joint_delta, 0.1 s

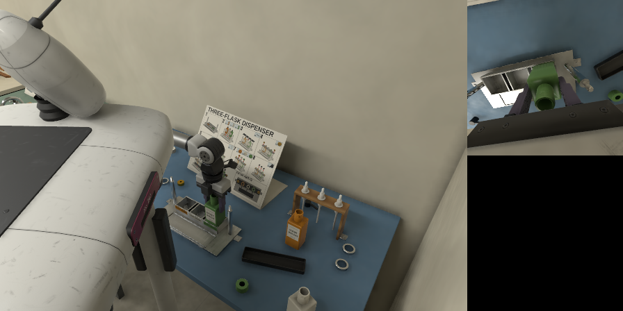R joints -19 97 84 137 82 89 95, 452 -249 108, 1 0 -100, -55 -84 0, 51. Torso joints 627. Base. Camera -348 -366 852, 83 5 -56, 5 -100 -1

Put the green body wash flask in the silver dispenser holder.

R501499502500502499499515 B500500500
